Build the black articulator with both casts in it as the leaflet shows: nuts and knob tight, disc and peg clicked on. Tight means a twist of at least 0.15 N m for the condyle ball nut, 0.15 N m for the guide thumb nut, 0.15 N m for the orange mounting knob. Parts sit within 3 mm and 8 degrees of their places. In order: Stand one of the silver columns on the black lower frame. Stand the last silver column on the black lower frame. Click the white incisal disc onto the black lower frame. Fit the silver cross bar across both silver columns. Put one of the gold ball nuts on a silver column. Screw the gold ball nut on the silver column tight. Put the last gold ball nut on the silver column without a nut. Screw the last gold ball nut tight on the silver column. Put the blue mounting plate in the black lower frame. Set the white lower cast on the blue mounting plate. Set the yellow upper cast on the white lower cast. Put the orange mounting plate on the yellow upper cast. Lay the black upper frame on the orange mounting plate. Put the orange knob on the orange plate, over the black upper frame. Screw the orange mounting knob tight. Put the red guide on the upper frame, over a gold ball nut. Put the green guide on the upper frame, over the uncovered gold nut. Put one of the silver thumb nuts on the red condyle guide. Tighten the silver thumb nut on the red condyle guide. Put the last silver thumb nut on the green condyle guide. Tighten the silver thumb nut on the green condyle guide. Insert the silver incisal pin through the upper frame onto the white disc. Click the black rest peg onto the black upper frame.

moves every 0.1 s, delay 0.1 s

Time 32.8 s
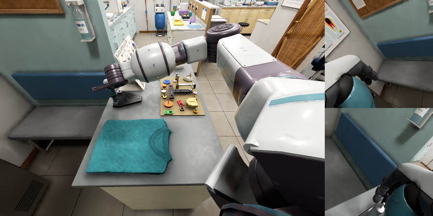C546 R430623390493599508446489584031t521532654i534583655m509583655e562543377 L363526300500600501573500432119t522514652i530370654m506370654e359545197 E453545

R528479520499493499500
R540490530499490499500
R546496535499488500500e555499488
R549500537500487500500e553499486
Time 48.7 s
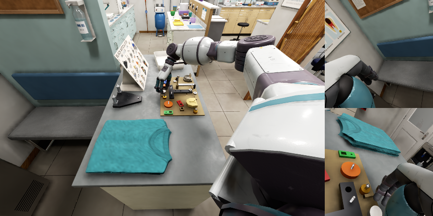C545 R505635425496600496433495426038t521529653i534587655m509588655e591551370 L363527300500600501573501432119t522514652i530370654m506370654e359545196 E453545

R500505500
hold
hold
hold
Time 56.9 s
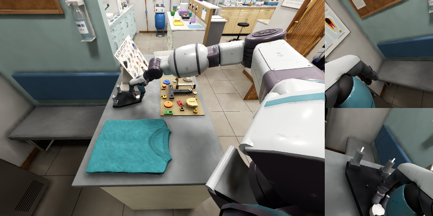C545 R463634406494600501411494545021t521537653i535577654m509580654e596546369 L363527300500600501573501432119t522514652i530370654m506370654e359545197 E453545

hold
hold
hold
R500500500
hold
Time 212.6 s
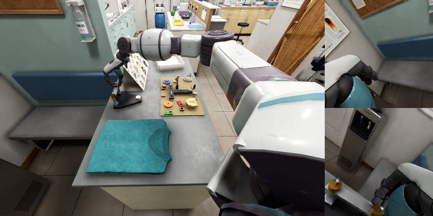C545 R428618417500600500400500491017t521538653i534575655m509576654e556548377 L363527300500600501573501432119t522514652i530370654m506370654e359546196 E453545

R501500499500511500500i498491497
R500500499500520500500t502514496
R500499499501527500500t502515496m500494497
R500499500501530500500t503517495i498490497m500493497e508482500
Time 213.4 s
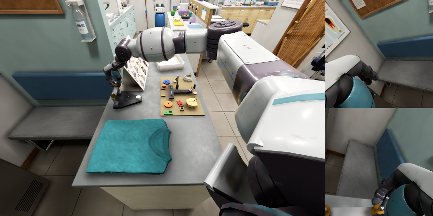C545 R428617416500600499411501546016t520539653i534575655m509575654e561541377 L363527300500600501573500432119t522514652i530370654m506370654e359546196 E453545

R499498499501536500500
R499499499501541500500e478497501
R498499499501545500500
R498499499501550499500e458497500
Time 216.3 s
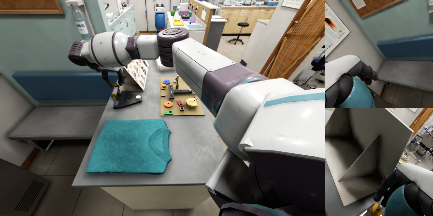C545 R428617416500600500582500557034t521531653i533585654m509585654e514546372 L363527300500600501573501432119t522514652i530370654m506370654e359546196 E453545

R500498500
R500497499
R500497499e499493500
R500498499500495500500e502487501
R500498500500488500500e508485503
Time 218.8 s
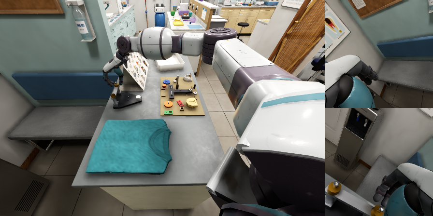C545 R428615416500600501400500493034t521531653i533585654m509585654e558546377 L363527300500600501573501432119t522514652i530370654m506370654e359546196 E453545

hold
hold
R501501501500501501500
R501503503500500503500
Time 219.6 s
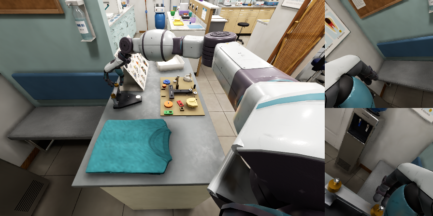C545 R428617417495600499400495492034t521531653i533585654m509585654e559549377 L363527300500600501573501432119t522514652i530370654m506370654e359546196 E453545

hold
Rt500502500i500499500m500498500
Rt500505500i500496500m500495500
Rt500508500i500492500m500492500
Rt500510500i500490500m500490500
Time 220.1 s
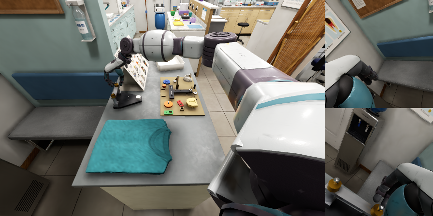C545 R428617417495600499400495492028t521534653i533583654m509582654e559550377 L363527300500600501573501432119t522514652i530370654m506370654e359546197 E453545

Rt500506500i500490500m500495500
Rt500500499i500499500m501500500
Rt501511496i499496498m500496497
Rt503522492i498492496m499491495
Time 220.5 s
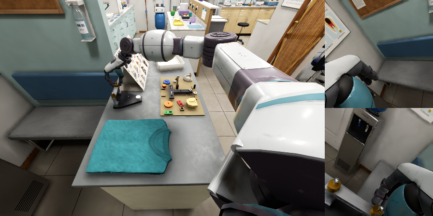C545 R428617417495600499400495492019t521537653i534577655m509577655e559549377 L363527300500600501573501432119t522514652i530370654m506370654e359546197 E453545

R500500500500502500500t503529490i498487495m499487494
R500499499500508500500
R500499499500517500500t503526491
R499499499500523501500e512484499
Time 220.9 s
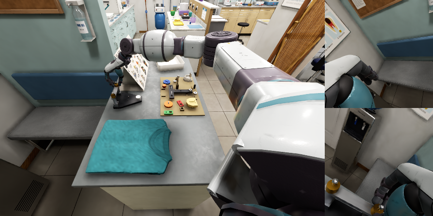C546 R429617417495600500400495499015t521541652i534577654m509576654e560549377 L363527300500600501573500432119t522514652i530370654m506370654e359546196 E453545

R499499499500527501500
R499499499501529500500
R499500498501530500500e504499500
R499499498501530500500e504514499
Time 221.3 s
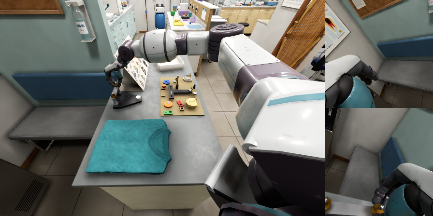C545 R428618417496600501407496536015t521541652i534577654m509575654e563543377 L363527300500600501573500432119t522514652i530370654m506370654e359546197 E453545

R499500499501530500500e500524499
R499499500501530500500
R499499500501530500500
R498498500501530500500
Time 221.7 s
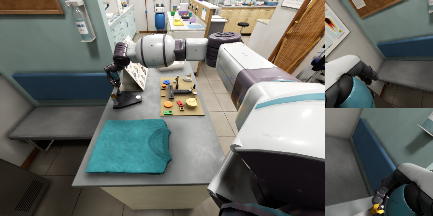C546 R428618416497600503430496571015t521541652i534577654m509576654e563549377 L363527300500600501573500432119t522514652i530370654m506370654e359546196 E453545

R499499500501529500500
R499499500501529500500
R499499500501530499500
R498499500501530499500
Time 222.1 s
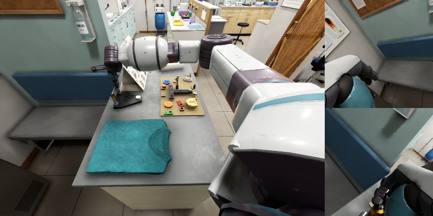C545 R428618416497600504464495593015t520541652i535576654m509575654e556551377 L363527300500600501573501432119t522514652i530370654m506370654e359546197 E453545

R498499501501529499500t506526490i497487495
R499499501501527499500e469501499
R499499501500525499500
R500499501500520499500t509526491
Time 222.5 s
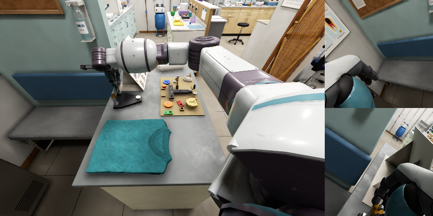C545 R428618416499600505501495600015t518541652i534576654m509575654e545553377 L363527300500600501573501432119t522514652i530370654m506370654e359546197 E453545

R500499501500514499500
R500499500
hold
R500500500500501499500
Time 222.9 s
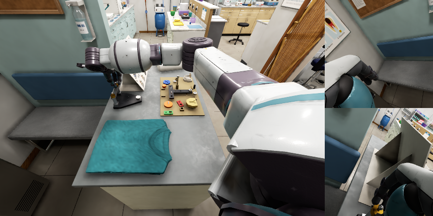C545 R428618416500600505517495598015t518540652i534576654m509575654e538554377 L363527300500600501573501432119t522514652i530370654m506370654e359546196 E453545

Rt510527490
hold
hold
R500499500500506499500
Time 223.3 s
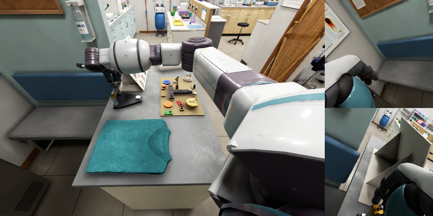C545 R428618416501600505518495598015t519540652i534576654m509575653e538554377 L363527300500600501573501432119t522514652i530370654m506370654e359546197 E453545

R501499500500513499500
R500500500500516500500e482500498
R500500500500516500500t510527490i497486495
R500499500500510499500
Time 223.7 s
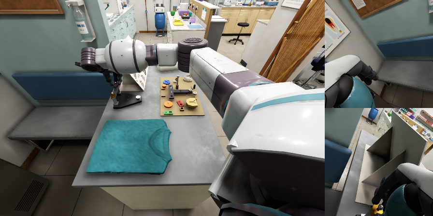C545 R428618416501600505533495594014t519540652i534576654m509574653e534554376 L363527300500600501573501432119t522514652i530370654m506370654e359546196 E453545

hold
Rt511527490m499491496
hold
hold
R500500501499507500500
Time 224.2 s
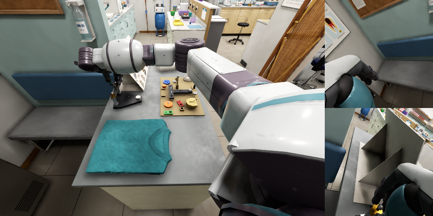C545 R428617416502600505539494592014t519540652i534576654m508572653e531554375 L363527300500600501573501432119t522514652i530370654m506370654e359546196 E453545

R500500501499512500500t512527490m500493497
hold
R500500500500504499500
hold
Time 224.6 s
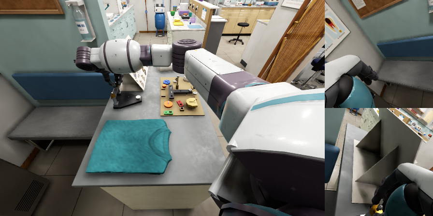C545 R428617416502600505548495588014t523540653i534576654m508573653e528555375 L363527300500600501573501432119t522514652i530370654m506370654e359546197 E453545

Rt502521493i498490497
Rt496517493m500490495
Rt496518493i498490497m500489495
R501506501
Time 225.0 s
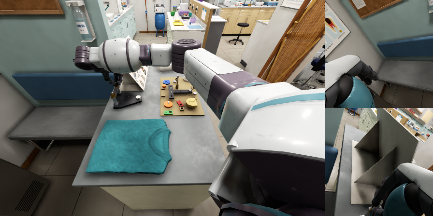C545 R427616417502600506549494587003t528549650i533572653m508573654e527555375 L363527300500600501573501432119t522514652i530370654m506370654e359546197 E453545

hold
hold
R500501501500500500500
hold
hold
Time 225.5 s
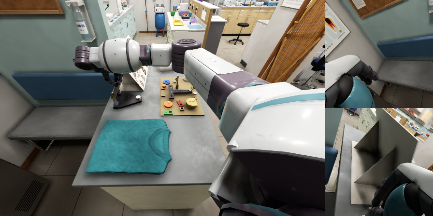C545 R428616416501600507549494587003t528549650i533572653m508573654e527555375 L363527300500600501573501432119t522514652i530370654m506370654e359546197 E453545

hold
R500500500500500500500
hold
hold
hold
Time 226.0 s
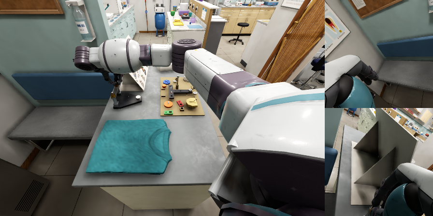C545 R427616416501600507549493587003t528549650i533572653m508573654e528555375 L363527300500600501573501432119t522514652i530370654m506370654e359546196 E453545

hold
R501503501498500499500t498509496i499495498m500494497
R501506501497499499500t500499500i500499500m500499500
R501506501496499499500i500501500m500501500
R501507501
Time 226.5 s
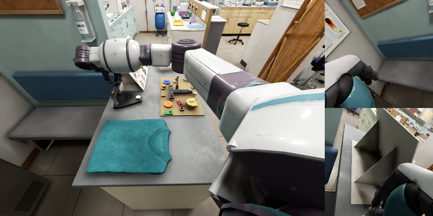C545 R427616417502600505549495587004t528548650i533572653m508572654e527555375 L363527300500600501573501432119t522514652i530370654m506370654e359546197 E453545

R501507501497500500500t500499500i500502500m500502500
R500507501497500500500i500503500m500502500
R501507501497500500500t500494500i500507501m500507500
R501507501497500500500t497486502i501514502m500510500
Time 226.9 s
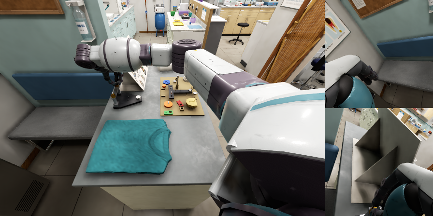C545 R427616417501600502549498587007t528547650i533573652m508575654e528555375 L363527300500600501573501432119t522514652i530370654m506370654e359546197 E453545

Rt494482503i501516502m501509501
R501506501498500500500t493481504i501509501
R500502500t495491501i500500501
Rt499500500i500496500
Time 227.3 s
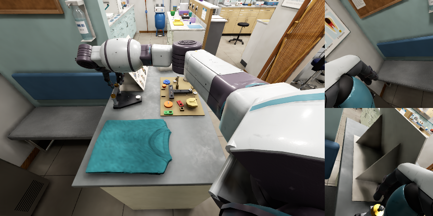C546 R428618416501600499549500587038t522528653i534588655m509585655e528556375 L363527300500600501573500432119t522514652i530370654m506370654e359546196 E453545

Rt500504500
hold
hold
hold
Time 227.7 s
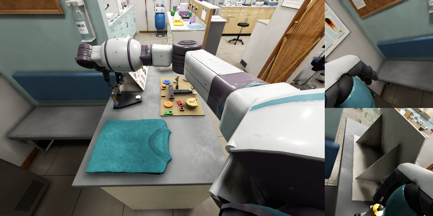C545 R428618416501600499549500587034t521531653i534585655m509585655e528556375 L363527300500600501573501432119t522514652i530370654m506370654e359546197 E453545

hold
R500501501
hold
hold
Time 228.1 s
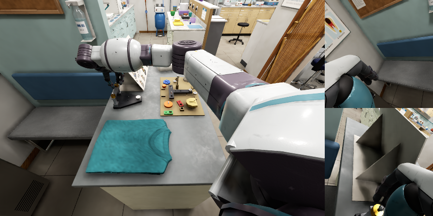C545 R428618417501600499549500587033t521531653i534585655m509585655e528556375 L363527300500600501573501432119t522514652i530370654m506370654e359546197 E453545

hold
R499498498503500499500
R499497497505500498500t500502500i500498500m500498500
Rt500505500i500495500m500494500
R499500499502500499500t500509500i500492500m500491500
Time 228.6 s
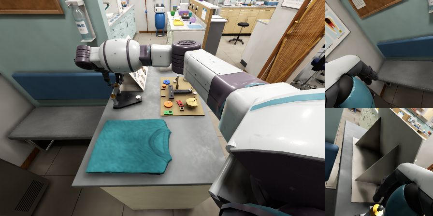C545 R428617416502600503549496587031t521532653i534583655m509584655e527556375 L363527300500600501573501432119t522514652i530370654m506370654e359546196 E453545

Rt500510500i500490500m500489500
Rt500505500i500494500m500494500
Rt500504498i499497499m500497498
Rt502516495i498493497m500493496
Rt503526490i498489495m499489494
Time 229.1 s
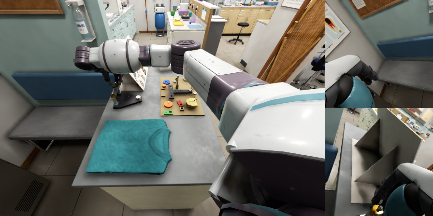C545 R428617416503600504549495587018t521538654i534577655m509576655e527556375 L363527300500600501573501432119t522514652i530370654m506370654e359546196 E453545

R500500500t503528490i498486495m499487494
R500500500500504500500t503528490i498486495m499487494
R501500500500509500500i497485495
R500500500500513500500
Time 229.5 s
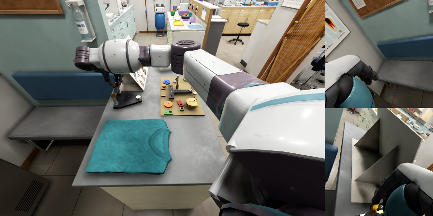C545 R428617416503600504551495586014t521541653i535576654m508574654e526556375 L363527300500600501573501432119t522514652i530370654m506370654e359546197 E453545

R500501501500514500500e485500497
R500501500500513500500
R500501500500511500500e488496497
R500501500500507500500
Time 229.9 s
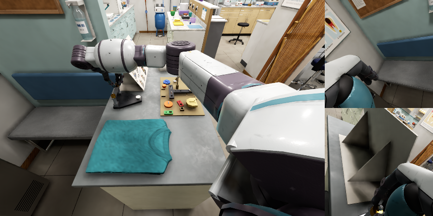C545 R428617416503600504565495576014t519541653i535576654m508574654e521556373 L363527300500600501573500432119t522514652i530370654m506370654e359546197 E453545

Rt507527490m500489496
Rt505519493i498491497m500490496
hold
Rt505520493i498490497m500489495
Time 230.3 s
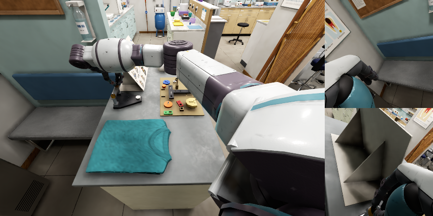C545 R428616416503600504570495571003t520549651i534572653m508572653e519555373 L362527300500600501573501432119t522514652i530370654m506370654e359546197 E453545

Rt504519493
Rt504517493m499490495
Rt504515494i498491497m499491496
Rt503513495i498493497
R499501501500500500500t503512496m500493497
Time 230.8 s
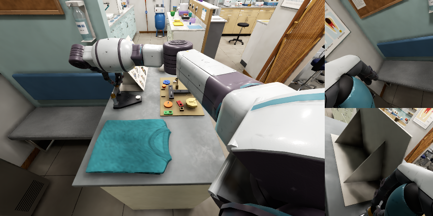C545 R428616416504600505570494571002t520549651i534572654m508571653e519555373 L362527300500600501573501432119t522514652i530370654m506370654e359546197 E453545

hold
hold
hold
R500502501
R500500500500500500500
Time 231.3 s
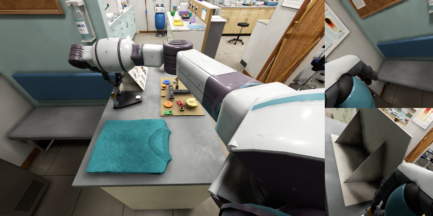C545 R428616416504600505570494571002t520549651i534572653m508571654e519555373 L363527300500600501573501432119t522514652i530370654m506370654e359546197 E453545

hold
hold
hold
R500500500
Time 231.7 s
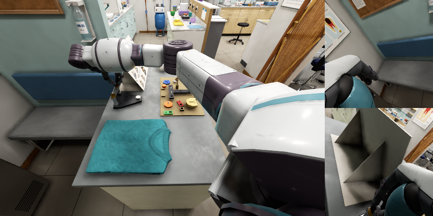C545 R428616416504600505570494571002t520549651i534572653m508571654e519555373 L363527300500600501573501432119t522514652i530370654m506370654e359546196 E453545

hold
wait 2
Rt503511496i499493498m500494497
R500502501t501505498i499497499m500497499
R500506502498500500500t500499500i500501500m500501500e499497500
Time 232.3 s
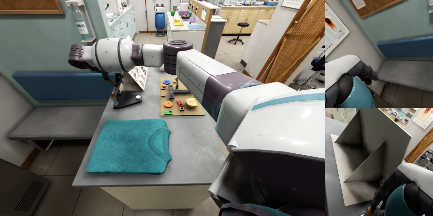C545 R428616416504600505570494571002t520549651i534572654m508571654e519555373 L363527300500600501573501432119t522514652i530370654m506370654e359546197 E453545

Re499496500
R500507501t500499500i500502500
Rt501499500m500502500
Rt501498500i500503500m500503500
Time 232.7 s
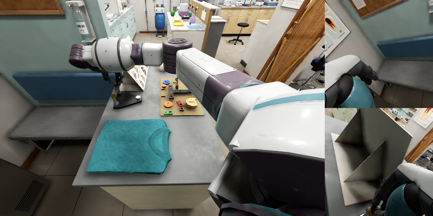C545 R428616416504600504570495571004t519548651i533573653m508572654e518554373 L362527300500600501573501432119t522514652i530370654m506370654e359546197 E453545

R500506501t501492501i500508501m500507500
Rt502485503i501514502m500509501
Rt503482503i501515502m501507501
R500505501500500500500t503483503i500506501
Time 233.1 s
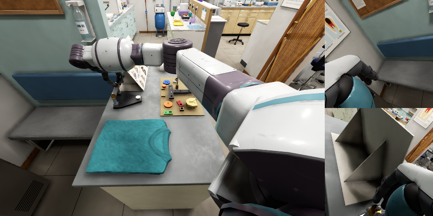C545 R428617416504600503570495572023t520538652i534583654m508581654e519554373 L363527300500600501573501432119t522514652i530370654m506370654e359546197 E453545

Rt501494501i500499500
Rt500502500i500496500m500501500
hold
Re500494501
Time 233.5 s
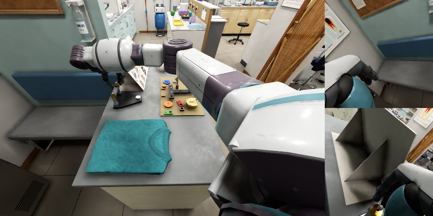C545 R428618416504600503570495571033t522530654i534584655m509583655e519554373 L363527300500600501573501432119t522514652i530370654m506370654e359546197 E453545

hold
hold
hold
hold
hold
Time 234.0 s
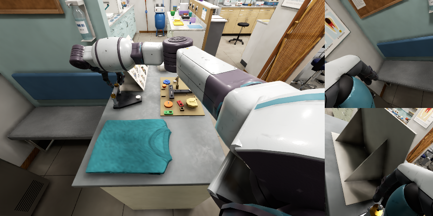C545 R428617416504600503570495571031t522532653i534584655m509583655e519553373 L363527300500600501573501432119t522514652i530370654m506370654e359546196 E453545

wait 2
R499502501
R498503501t499502500i500498500m500498500
R498503501t499505500i500495500m500495500
Rt500508500i500492500m500491500
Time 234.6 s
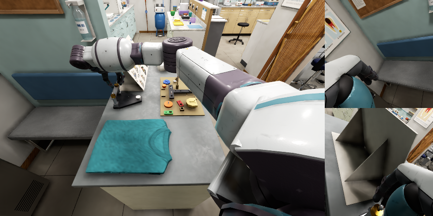C545 R428618416504600503570495571030t522532653i534583655m509583655e518553373 L363527300500600501573501432119t522514652i530370654m506370654e359546197 E453545

Rt500510500i500493500m500495500
Rt500505500i500494500m500500499
Rt500505498i499497499m500496498
Rt502515495i498493497m499490496
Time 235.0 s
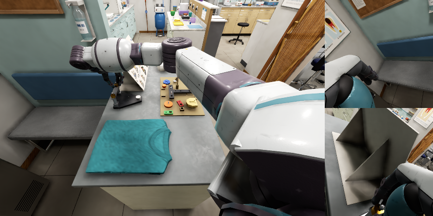C545 R427618416504600503570495572018t521539654i534577655m509578655e518553373 L363527300500600501573501432119t522514652i530370654m506370654e359546197 E453545

Rt502520493i498490496m499488496
R500500500500501500500
R500499500500504500500t503521493i498490497m500489496e495493499
R500499499500509500500t503523492i498488496m500487495e490487497
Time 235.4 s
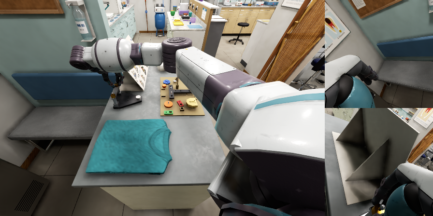C545 R427618416504600503570495571016t521540653i534575654m508576654e518553373 L363527300500600501573501432119t522514652i530370654m506370654e359546196 E453545

R500499499500512500500t504526490i497487495m499486494e486485496
R500500499500514500500t504527490m499485494e484487496
R500501499500514500500t505527490e484488496
R500500500500512500500i497486495e486489496
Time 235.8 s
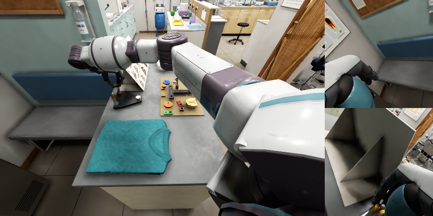C545 R427619416504600503580495560015t519541652i534575654m508577655e513548372 L362528300500600501573501432119t522514652i530370654m506370654e359546196 E453545

R500499499500507500500
hold
Rt508526491m499483493
hold
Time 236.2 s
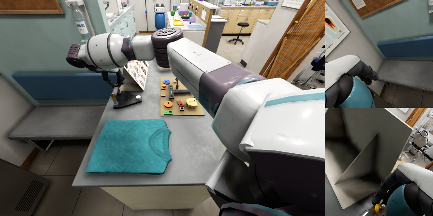C546 R427618416504600503586495551015t518541652i534575654m509577655e510545370 L363527300500600501573500432119t522514652i530370654m506370654e359546196 E453545

hold
R500500499500500500500
Rt509527490
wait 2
Rt505516495i498492498m500490496
Rt501503499i500499499m500498499e498496500
